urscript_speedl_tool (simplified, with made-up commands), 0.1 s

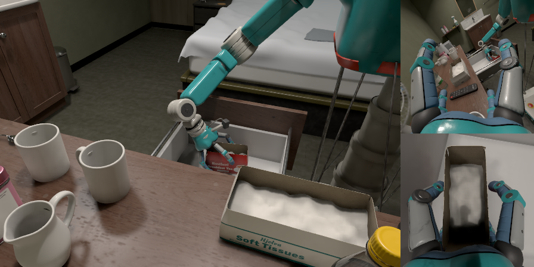R 77 610 699, 60 79 -9, -66 43 -61, 99, tips 0 -56 124, 55 0 124, 0 57 123, -57 0 124. L 522 208 272, -86 8 50, 47 -27 84, 126, tips 0 73 123, 73 0 123, 0 -73 123, -73 0 123. Camera 1224, 1 59 81, 100 -1 0

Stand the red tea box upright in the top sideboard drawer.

right: speedl(in_tool([0.017, -0.013, -0.060, 0.00, 0.00, 0.00]), a=5)
right: rq_move(4)
right: set_thumb([0.000, -0.083, 0.000])
right: set_index([0.087, 0.000, 0.000])
right: set_middle([0.000, 0.080, 0.000])
right: set_ring([-0.090, 0.000, 0.000])
left: speedl(in_tool([0.000, 0.000, 0.000, 0.00, 0.00, 0.00]), a=5)
left: rq_move(0)
left: set_thumb([0.000, 0.000, 0.000])
left: set_index([0.000, 0.000, 0.000])
left: set_middle([0.000, 0.000, 0.000])
left: set_ring([0.000, 0.000, 0.000])
